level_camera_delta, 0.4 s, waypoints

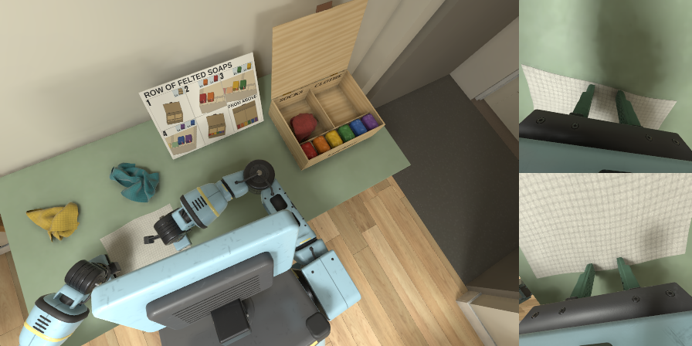R -181 1031 76, 1 100 0, -52 1 86, 41. L -397 1032 -52, -1 100 0, -51 -1 86, 39. Base. Camera 1868, 10 95 30, 99 -10 0

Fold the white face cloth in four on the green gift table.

R500507500500500500497 L500507501500500500500 B500500500
